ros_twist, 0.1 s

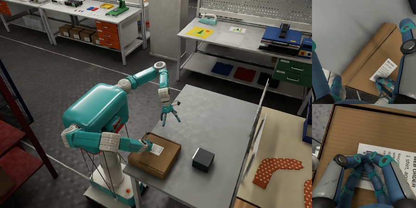R 366 51 877, -10 67 -74, 78 -41 -47, 3, tips 0 -9 123, 9 0 124, 0 7 123, -7 0 123. L 436 250 976, 32 -18 -93, 94 -1 33, 126, tips 0 73 123, 96 0 108, 0 -73 123, -95 0 109. Base. Camera 892 -790 2131, -36 66 -66, 89 46 -3

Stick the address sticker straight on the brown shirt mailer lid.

right_twist: {linear: {x: 0.029, y: 0.000, z: 0.000}, angular: {x: 0.00, y: 0.00, z: 0.00}}
right_gripper: {position: 0.009}
right_thumb: {thumb_x: 0.000, thumb_y: 0.000, thumb_z: 0.000}
right_index: {index_x: 0.000, index_y: 0.000, index_z: 0.000}
right_middle: {middle_x: 0.000, middle_y: 0.000, middle_z: 0.000}
right_ring: {ring_x: 0.000, ring_y: 0.000, ring_z: 0.000}
left_twist: {linear: {x: 0.000, y: 0.000, z: 0.000}, angular: {x: 0.00, y: 0.00, z: 0.00}}
left_gripper: {position: 0.126}
left_thumb: {thumb_x: 0.000, thumb_y: 0.000, thumb_z: 0.000}
left_index: {index_x: 0.000, index_y: 0.000, index_z: 0.000}
left_middle: {middle_x: 0.000, middle_y: 0.000, middle_z: 0.000}
left_ring: {ring_x: 0.000, ring_y: 0.000, ring_z: 0.000}
cmd_vel: {linear: {x: 0.000, y: 0.000}, angular: {z: 0.00}}
